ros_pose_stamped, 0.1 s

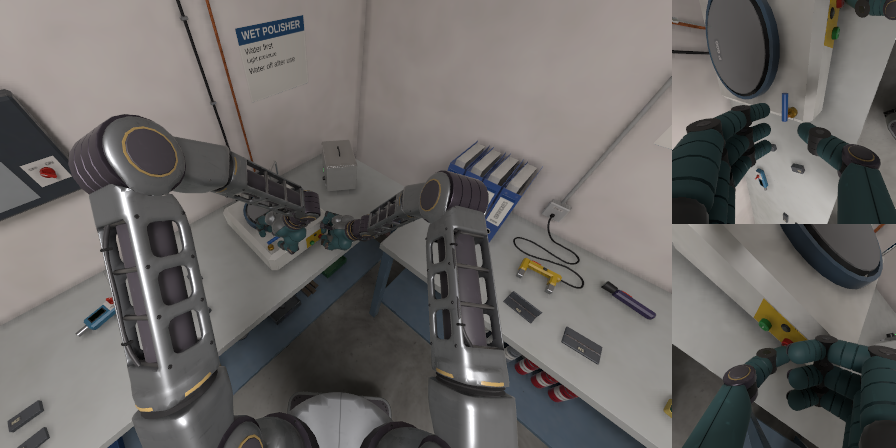R 856 107 928, 41 54 -73, 90 -9 43, 0, tips 0 0 232, 37 17 173, 0 18 173, -37 17 173. L 717 288 1097, 32 47 -82, -55 -62 -56, 46, tips 0 38 232, 37 -36 234, 0 -36 234, -37 -36 234. Camera 58 6 1928, 66 4 -75, 6 -100 0
right_pose: {position: {x: 0.8561, y: 0.1069, z: 0.9280}, orientation: {x: -0.642, y: -0.674, z: -0.362, w: 0.042}}
right_gripper: {position: 0.0000}
right_thumb: {thumb_x: 0.0000, thumb_y: -0.0005, thumb_z: 0.2318}
right_index: {index_x: 0.0368, index_y: 0.0174, index_z: 0.1732}
right_middle: {middle_x: 0.0000, middle_y: 0.0182, middle_z: 0.1731}
right_ring: {ring_x: -0.0368, ring_y: 0.0174, ring_z: 0.1732}
left_pose: {position: {x: 0.7170, y: 0.2875, z: 1.0972}, orientation: {x: -0.896, y: 0.331, z: -0.074, w: 0.287}}
left_gripper: {position: 0.0456}
left_thumb: {thumb_x: 0.0000, thumb_y: 0.0384, thumb_z: 0.2316}
left_index: {index_x: 0.0368, index_y: -0.0355, index_z: 0.2343}
left_middle: {middle_x: 0.0000, middle_y: -0.0355, middle_z: 0.2343}
left_ring: {ring_x: -0.0368, ring_y: -0.0355, ring_z: 0.2343}

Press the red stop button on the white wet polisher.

right_pose: {position: {x: 0.8633, y: 0.1141, z: 0.9289}, orientation: {x: -0.643, y: -0.673, z: -0.365, w: 0.040}}
right_thumb: {thumb_x: 0.0000, thumb_y: -0.0001, thumb_z: 0.2317}
right_index: {index_x: 0.0369, index_y: 0.0175, index_z: 0.1731}
right_middle: {middle_x: 0.0000, middle_y: 0.0186, middle_z: 0.1734}
right_ring: {ring_x: -0.0369, ring_y: 0.0175, ring_z: 0.1731}
left_pose: {position: {x: 0.7164, y: 0.2870, z: 1.0974}, orientation: {x: -0.896, y: 0.331, z: -0.074, w: 0.287}}
left_gripper: {position: 0.0460}
left_thumb: {thumb_x: 0.0000, thumb_y: 0.0384, thumb_z: 0.2317}
left_index: {index_x: 0.0369, index_y: -0.0360, index_z: 0.2344}
left_middle: {middle_x: 0.0000, middle_y: -0.0360, middle_z: 0.2345}
left_ring: {ring_x: -0.0369, ring_y: -0.0360, ring_z: 0.2345}
